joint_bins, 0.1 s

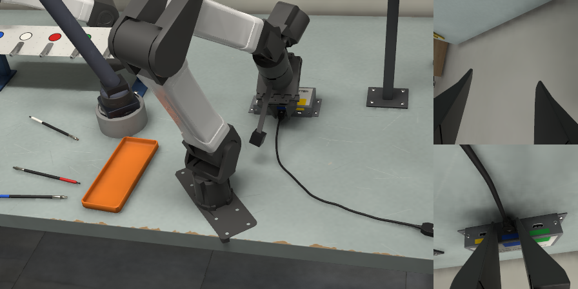R joints 24 -22 150 21 77 -22, 271 -180 817, 37 42 -83, -76 65 -1, 24. L joints 9 -60 142 41 87 -1, 265 259 964, 82 -18 -54, 21 98 -1, 75. Camera -234 -1101 1600, 28 73 -63, 89 -44 -11

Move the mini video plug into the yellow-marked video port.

128 129 128 127 127 128 53 128 128 128 128 128 128 255
